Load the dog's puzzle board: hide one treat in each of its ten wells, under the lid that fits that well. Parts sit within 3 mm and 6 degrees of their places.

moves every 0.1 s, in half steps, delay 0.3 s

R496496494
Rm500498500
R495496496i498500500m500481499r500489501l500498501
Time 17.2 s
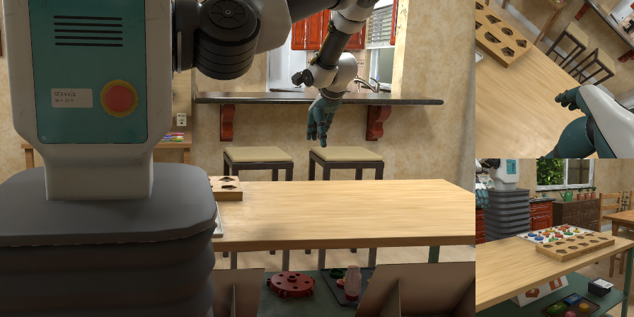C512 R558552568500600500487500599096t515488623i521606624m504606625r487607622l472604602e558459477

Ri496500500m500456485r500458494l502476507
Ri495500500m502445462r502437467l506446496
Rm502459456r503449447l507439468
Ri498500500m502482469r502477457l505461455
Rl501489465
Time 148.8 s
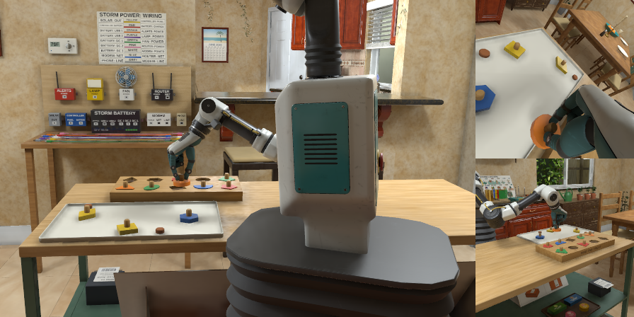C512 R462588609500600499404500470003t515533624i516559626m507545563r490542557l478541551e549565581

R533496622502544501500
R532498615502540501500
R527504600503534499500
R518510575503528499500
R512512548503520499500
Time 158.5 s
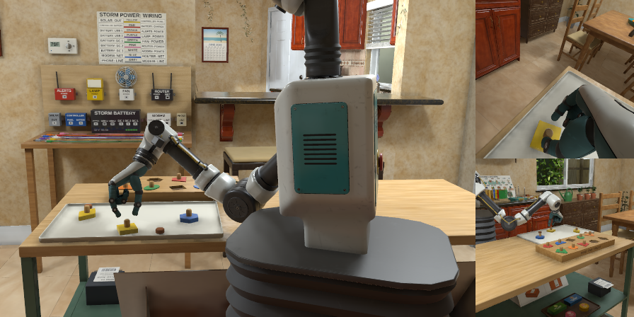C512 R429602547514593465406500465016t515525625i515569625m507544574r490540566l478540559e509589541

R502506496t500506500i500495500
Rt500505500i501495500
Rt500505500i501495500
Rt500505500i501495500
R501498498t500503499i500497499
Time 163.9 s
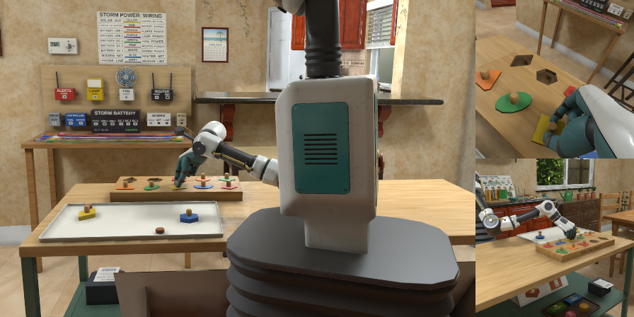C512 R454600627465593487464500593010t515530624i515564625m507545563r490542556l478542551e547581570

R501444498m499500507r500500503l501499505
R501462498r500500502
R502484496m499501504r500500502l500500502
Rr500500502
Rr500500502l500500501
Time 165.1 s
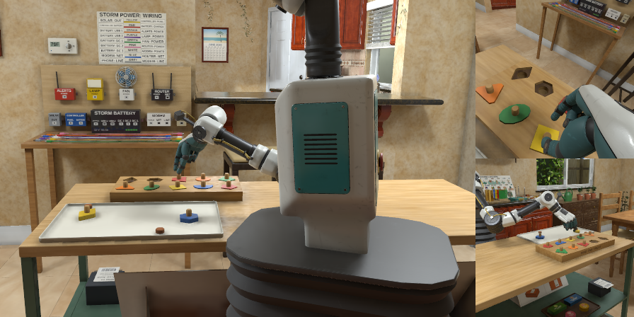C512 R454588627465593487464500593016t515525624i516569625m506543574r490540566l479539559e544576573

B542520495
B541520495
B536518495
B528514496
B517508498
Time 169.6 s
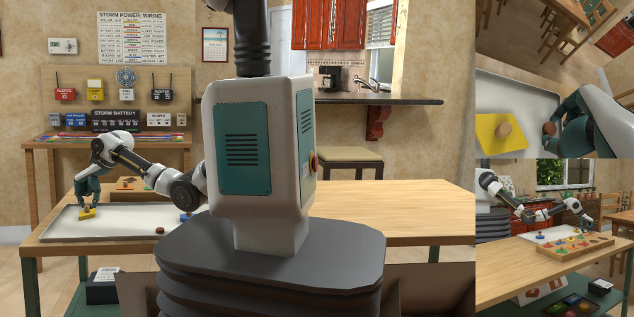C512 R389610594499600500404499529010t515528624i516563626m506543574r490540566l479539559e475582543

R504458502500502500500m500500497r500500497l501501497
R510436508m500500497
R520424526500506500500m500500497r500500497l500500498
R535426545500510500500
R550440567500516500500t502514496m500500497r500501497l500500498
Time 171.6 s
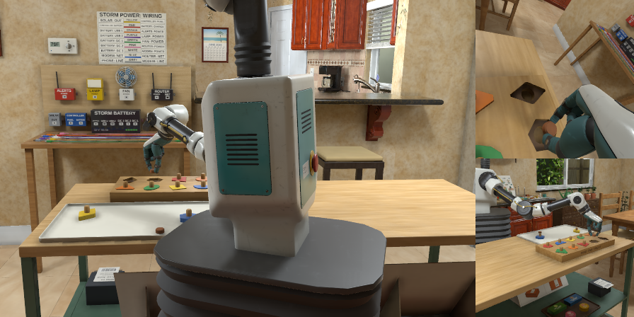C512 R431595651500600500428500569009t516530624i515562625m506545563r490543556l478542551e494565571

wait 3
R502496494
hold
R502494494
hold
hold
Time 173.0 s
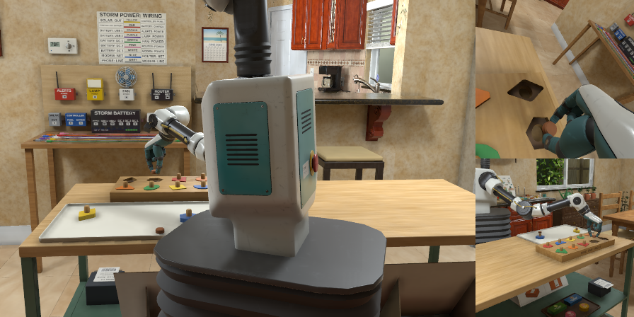C512 R431597652500600500428500569009t516530624i515562625m506545563r490543556l478542551e494565571

R503508497t500495500i500504500
Rt500494500i500506500m500500502r500498504l501498502
R502496496t500497500m500499507r500499504l501497503
Ri500503500m500499509r500498507l500499504
Ri499503500r500500504l500499503
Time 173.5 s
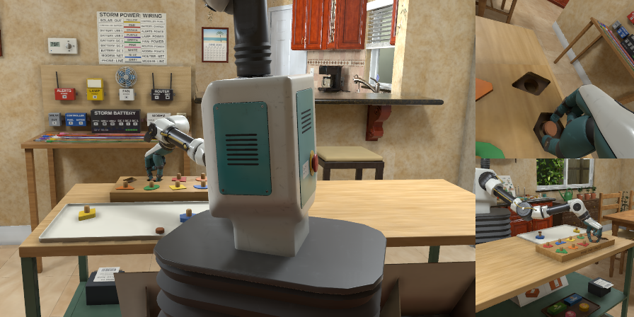C512 R431604652500600500428500569015t515526624i515566625m506545563r490543556l478542551e494567570

Rt499497501i499503501m500500505r500500503
R503488497t499496501i499504501m500500502r500500502l500500502
R503476497m500500502r500500502l501500502
R502456494500498500500t499495501i499504500r500500502
R504438484497494501500t500498500i500501500l500500502
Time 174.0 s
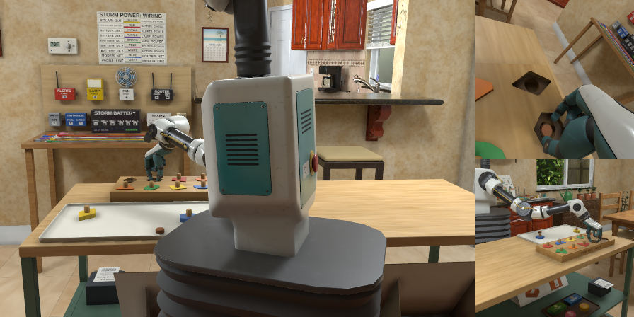C512 R431604652500600500428500569015t515526624i515568625m506543573r490541563l478539556e494567570

R506438470497484503500t500501500i500499500r500499501l500500502
R513458453497472503500r500499501
R518480432494458504500
R522492412491446505500
R524496397490438504500
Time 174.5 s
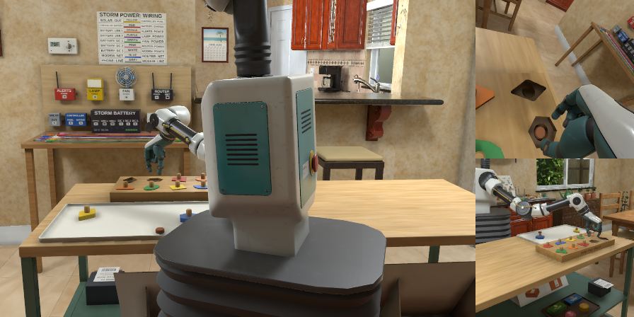C512 R431593649499600499423500564020t515522625i515571626m506543574r490541566l478539559e500566573

R523496388488434504500
R525496385488434504500
R524496382486436503500
R526496376485436500500
R526496370483438499500
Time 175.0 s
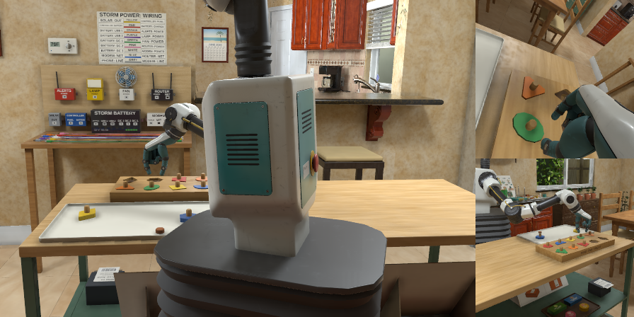C512 R436592626498600492403500523019t515523625i515571626m506543574r490540566l479539559e522564577

R527496364484440497500
R526498359484444497500
R526496361484450496500
R526498359485456494500
R526496359486460492500
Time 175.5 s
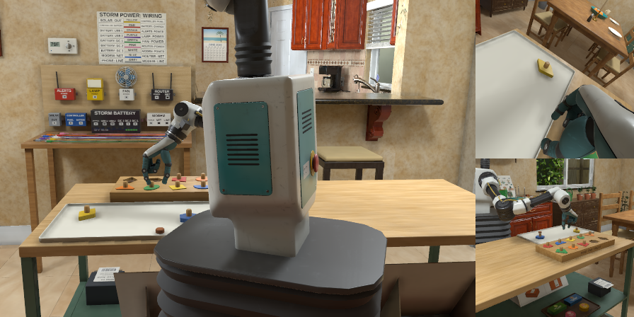C512 R442592595506598482404500471019t515523625i515571626m506543574r490540566l479539559e533558579

R526498359486466492500
R525504367486470492500
R522516386488476493500
R516524411492482494500
R511528437495488496500
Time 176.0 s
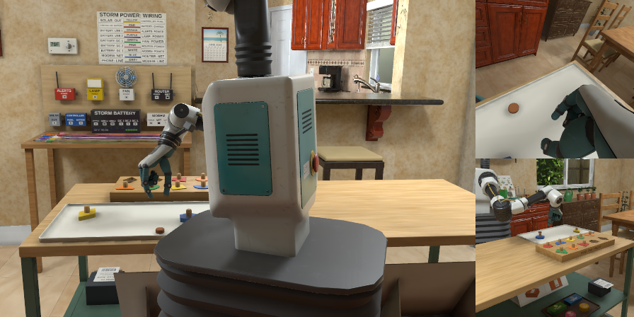C512 R449592561519595475420500441019t515523625i515571626m506543574r490540566l479539559e534563576

R507524462
R503512482498498499500
hold
hold
hold
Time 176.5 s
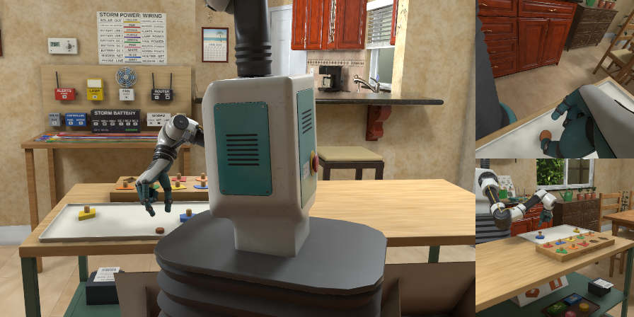C512 R452598545526593473427500432019t515523625i515571626m506543574r490540566l479539559e532574570

hold
hold
R498498499
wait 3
R499520497
R498542499
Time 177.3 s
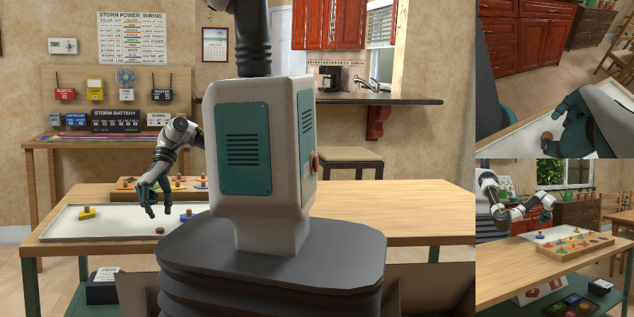C512 R452598545525593472427500432019t515523625i515571626m506543574r490540566l479539559e532574570

R500552500
R500542500
R501526498
R501514498t500506500i500493500
R501506498
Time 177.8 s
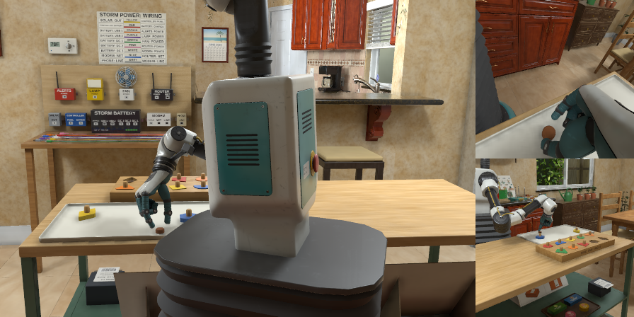C512 R451607545526593472427500432019t515523625i515571626m506543574r490540566l479539559e532580565

R501502498t500506500i500493500
R499500497t500506500i501492500
Rt501504499i501495499
Rt501509497i502490497m500500498r500500498l500500499
R502500496t501515495i502486495m500500497r500500497l501500497
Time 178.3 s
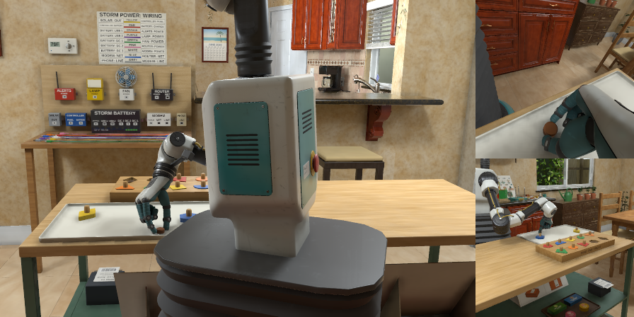C512 R451609545525593473427500432011t515528625i515564626m506543574r490540566l479539559e532582564

Rt501516495i502486495m500500497
R502492496t501517495i502486495m500500497r500500497l501501497
R501480498t501516496m500500497r500500497l501501497
R498460504500502500500t501513496i502488496m500500497
R495440511500506500500t501509498i501492498m500500497r500500497l500500498
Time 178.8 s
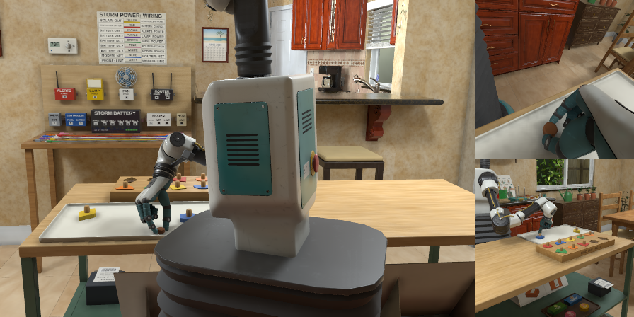C512 R452609545526593472427500432008t515529624i516562626m506544571r490540563l479539556e532582564

R488428528500516500500t501507498i501493498m500500497l500500498
R480426548500528500500m500500497r500501498
R472442573500542500500m500501498l500501499
R466466592500552500500t501509498
R462484606500560500500i501492498r499501499
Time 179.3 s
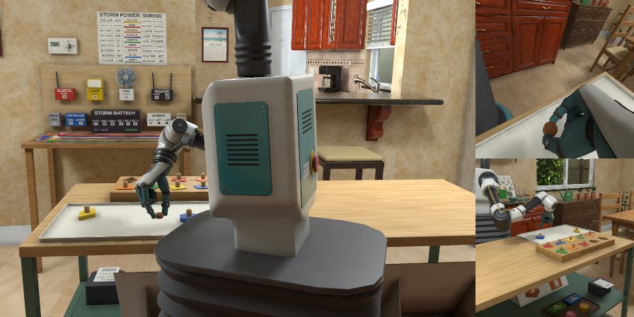C512 R449596550523593470421500439009t515529624i516562626m507544566r490540559l479540553e533570573

R459494609500562500500t501510498i501490497m500500499
R458496610500562500500t501511498i501489497m500500498r500501499l500501499
R459498609502562501500t501513497i501487496r500501498
R460498607502562501500t501514496i502486495
R460498607502562501500t502515495i503484495r500501499
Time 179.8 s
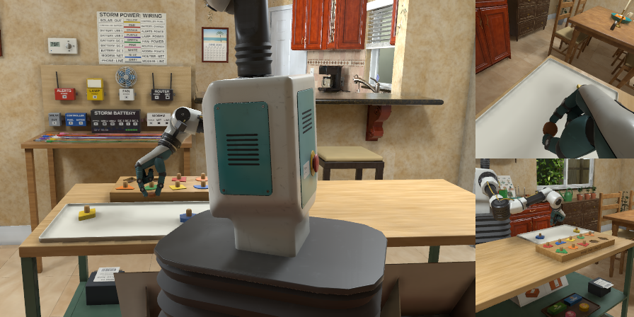C512 R440592575507592462401500483009t515529624i516563626m507545564r490542558l478541552e536558578

R458498606502562501500
R458500606502562501500i502485495
R459500604502562501500
R459498604502562501500
R459498604503564499500
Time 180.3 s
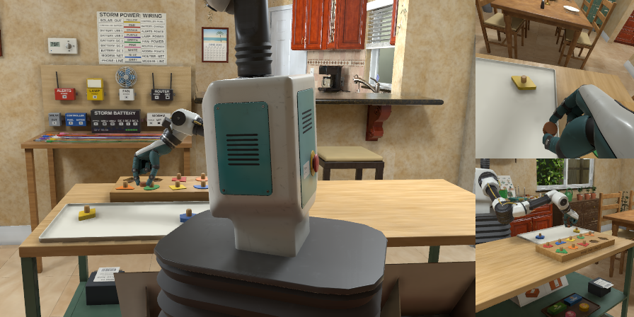C512 R429592602487592464406500534009t515530624i516562626m507545563r490543556l478542551e528566576

R457498603503564499500
R457498601501562498500
R457498603500564500500
R458502595503560499500
R464508580503552499500
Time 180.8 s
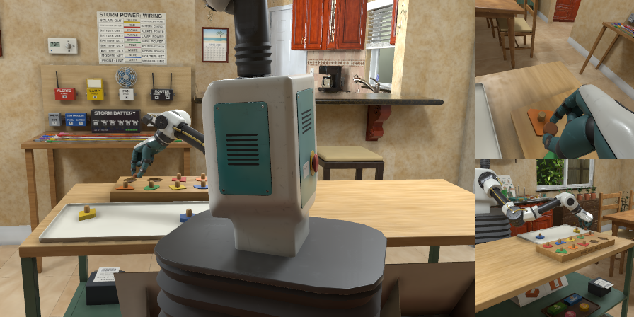C512 R419592629471592475435500576009t515530624i515562626m507545563r490543556l478542551e506572570

R471512559503540499500
R479512539503528499500
R487510521503516499500
hold
Rt501512497i502487496m500501499
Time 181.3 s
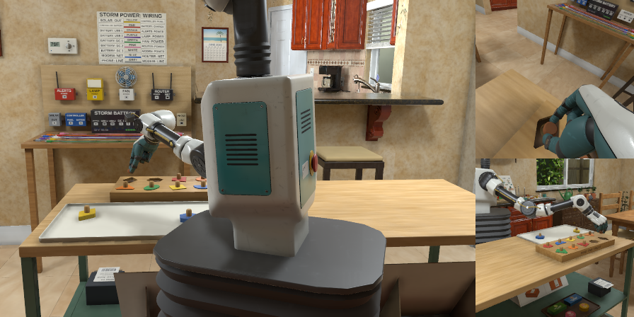C512 R411595649464592487469501595009t515530624i515562626m507545563r490543556l478542551e483564566

Rt500508498i501491497
Rt500507499i501493498m500500501
Rr500500501
Rm500499502l500499501
R502496494t501508498
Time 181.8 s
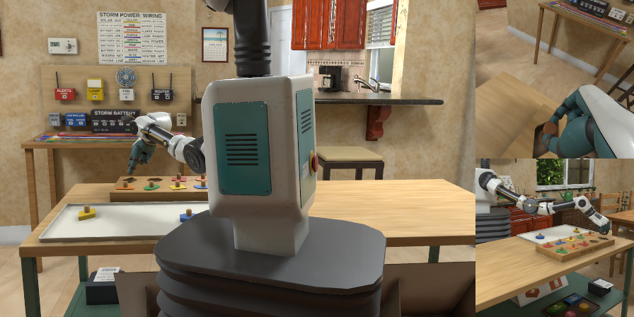C512 R410595650464593489472500596010t515529624i515562626m507545563r490543556l478542551e481562566

hold
R504494495
hold
hold
hold
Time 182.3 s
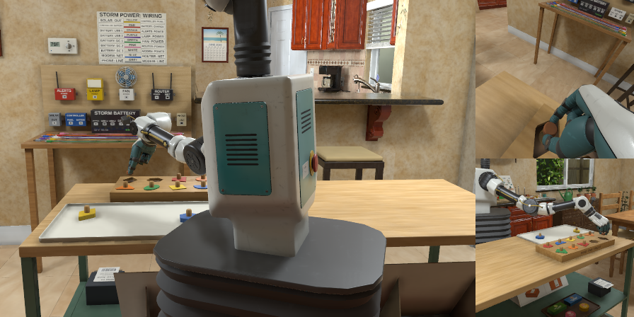C512 R410596650464593489472500596010t515529625i515563626m507544564r490543557l478541552e481563566

R502516496
R501534498t501506499i501494499
R502544496t500502500i500498500
R501530498t500499500i500501500
R502518496t500497500i500503500
R502506496t500495499i500505499
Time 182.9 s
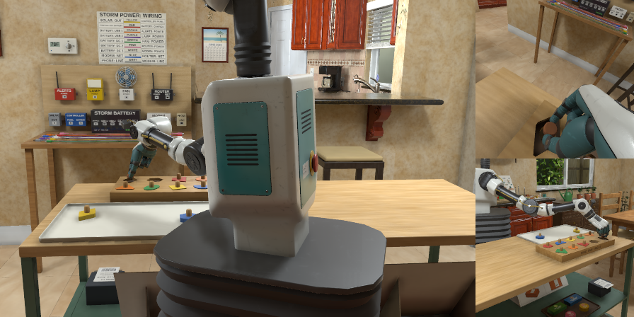C512 R410601650464593489472500596010t515529625i515563626m507544564r490543557l478541552e481563565

Rt500494499i500506499m500499503r500500502l500499503
R502500494t500494500m500498504r500497504l501499504
Rt500495500m500499507r500497504l500499503
Rt500495501m500500506r500499502
Rt500497501i500502501m499501505r500500505l501499504
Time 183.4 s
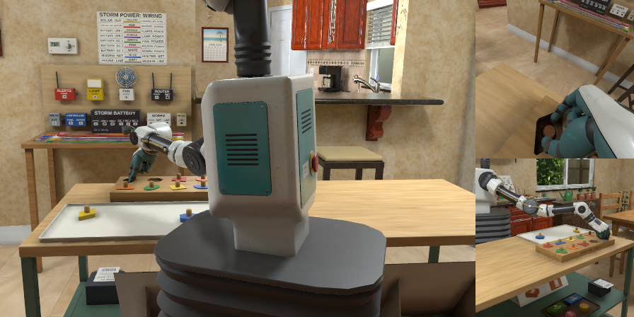C512 R410604650464593489472500596017t515524624i515569625m507543567r490542559l478540555e481563565

R502492496t499504500i500497500r500500504
R502480496t499510498i501492498m500501498r500500501l501500500
R501458492500502500500t500515497i502486497m500500497r500500497
R500436480502506501500i501489497m500500497l501500497
R495436459500514500500t500493502i499506502m500500502r500500502l500500502
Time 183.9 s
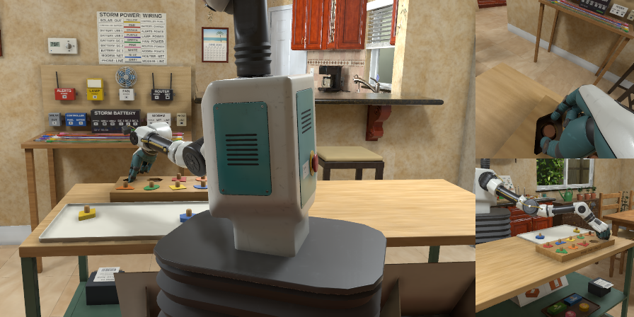C512 R410603650464593489472500596013t515527624i516567625m506543573r490540565l479539559e481563565

R491454433501522498500m500500502l500500502
R484476404500532500500t499489502m500500502l500500503
R479490380500540500500m500500502r500500502
R475496364500548500500
R474496359498550499500
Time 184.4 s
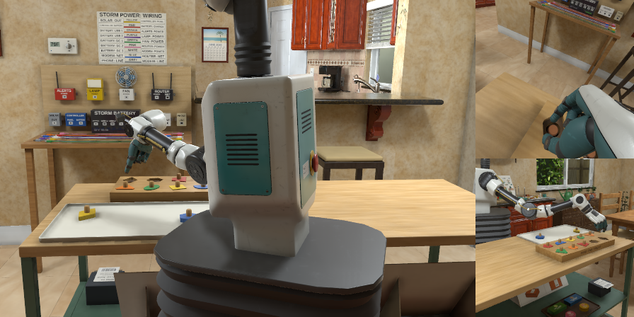C512 R408592640463593495486499599014t515527624i516567625m506543573r490540565l479539559e483572561

R474498359498550499500
R474498361498548499500
R473498358500550500500
R471496358500550500500
R473504367501546498500
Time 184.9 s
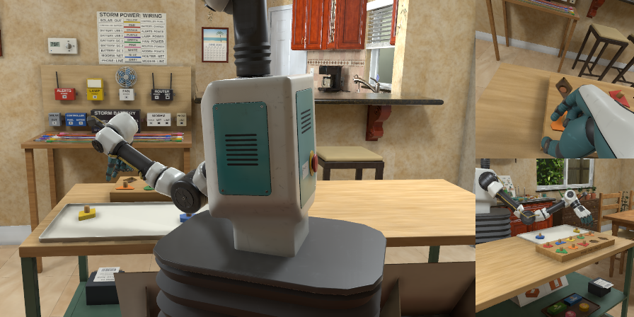C512 R402592608464593510526500597016t515525624i516568625m506543574r490540566l479539560e472584537

R477516384499540497500
R481526410498532499500
R488528436500522500500
R494522463500512500500
R499512482
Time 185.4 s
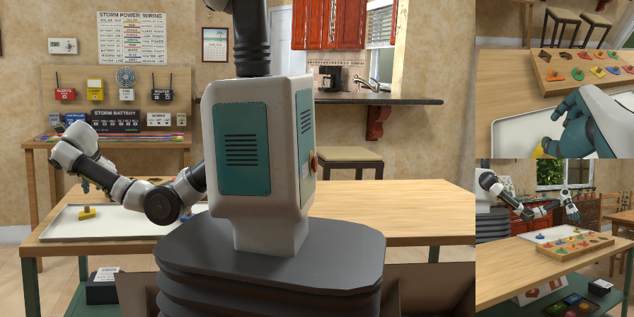C512 R396595579470593522559500581016t515525624i516568625m506543574r490540566l479539560e461582514

hold
hold
hold
hold
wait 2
R500496500
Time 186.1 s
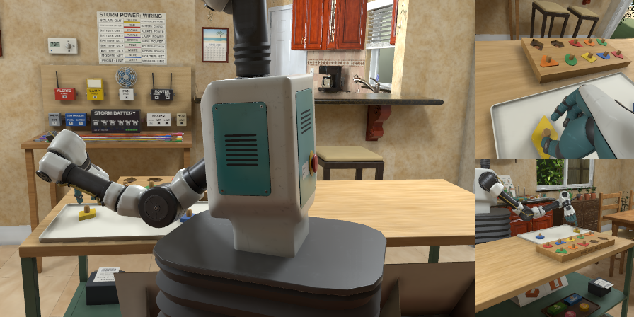C512 R395598574471593524563500578016t515525624i516568625m506543574r490540566l479539560e460582510

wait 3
R501514498
R498532499
R498538499
R499526497t500505500i500495500
R501514498
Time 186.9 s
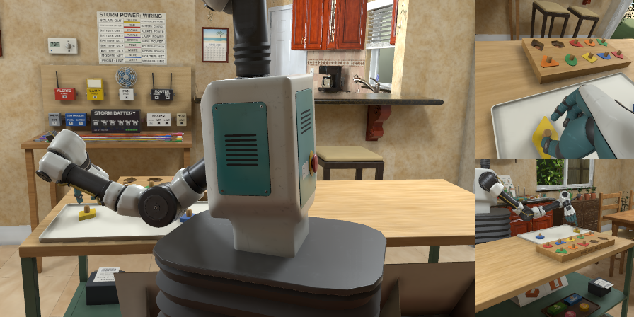C512 R395600575471593524563500578016t515525624i516568625m506543574r490540566l479539560e461583511

Ri500495500
R501500498t500504500i500495500
Ri500495500
Rt500503500i501494500
Rt500501500i500499500
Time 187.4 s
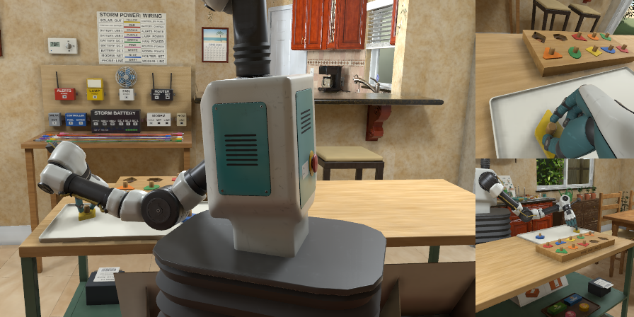C512 R394606575471593524563500578009t515530624i516563626m506543574r490540566l479539560e462584511

Rt500505499i501494498m500500499r500500499l500500499
R502490496t501510497i502490496m500500497r500500497l500500498
R502478496t501514495i502486494l501500497
R503458503i502487495m500500497r500500497
R505438513500498500500t501514496m500500497r500500497l501501497
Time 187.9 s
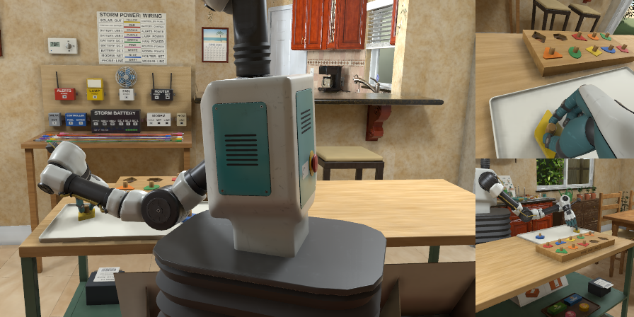C512 R394606575471593524563500578005t515532624i516559626m506544574r490540566l479539559e462584511

R509426534500496500500m500500497
R514426560500492500500m500500497r500500497l500500498
R519440588500490500500m500500497r500500497l500500498
R525462612500486500500
R528480625502484501500m500500497r499501497l500501498
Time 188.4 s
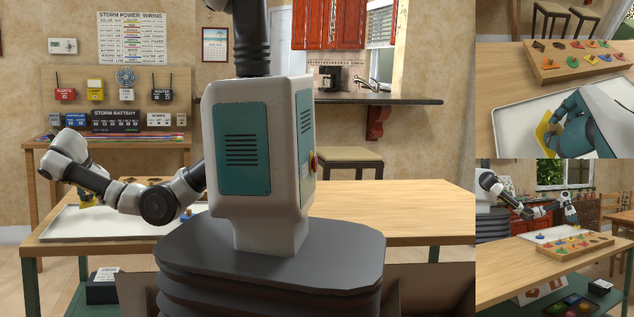C512 R395594579471593523562500579003t515533624i516558625m506544569r491540561l479540555e460580516

R530492630502482501500
R530494630502482501500t502514496m500500497l500501498
R529494632500482500500
R528494631500484500500m500501498r500501499l500501499
R528494631502484501500
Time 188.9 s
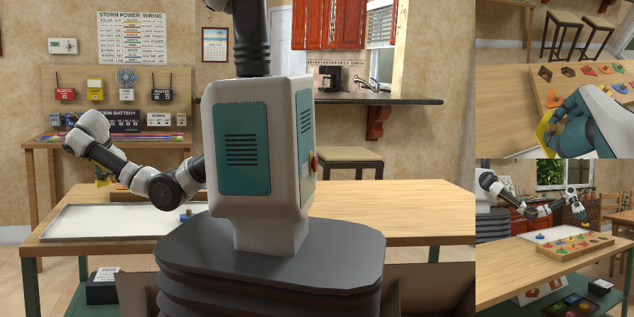C512 R401588608468593519551500586004t515533624i516558625m507544565r490541557l479540552e465577537

R527498622502484501500
R525504606502486501500r500502499
R519508579502490501500
R514510554502492501500
R507506529
